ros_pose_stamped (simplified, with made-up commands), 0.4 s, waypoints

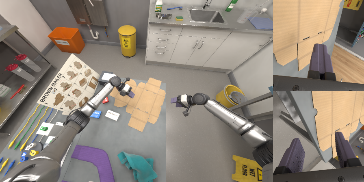R 547 -212 108, 6 62 -78, 7 78 62, 56. L 539 114 106, -16 -75 -64, -14 -63 77, 0. Base. Camera 224 14 767, 48 10 -87, 21 -98 0
right_pose: {position: {x: 0.5469, y: -0.2123, z: 0.1084}, orientation: {x: 0.044, y: 0.943, z: 0.328, w: 0.016}}
right_gripper: {position: 0.0560}
left_pose: {position: {x: 0.5393, y: 0.1137, z: 0.1057}, orientation: {x: 0.901, y: -0.097, z: -0.045, w: 0.420}}
left_gripper: {position: 0.0000}
base: {forward: 0.0000, left: 0.0000, turn_left: 0.000}

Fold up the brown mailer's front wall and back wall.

right_pose: {position: {x: 0.5471, y: -0.2123, z: 0.0706}, orientation: {x: 0.044, y: 0.943, z: 0.328, w: 0.016}}
left_pose: {position: {x: 0.5394, y: 0.1138, z: 0.0671}, orientation: {x: 0.901, y: -0.097, z: -0.045, w: 0.420}}
left_gripper: {position: 0.0012}
base: {forward: 0.0000, left: 0.0002, turn_left: 0.000}
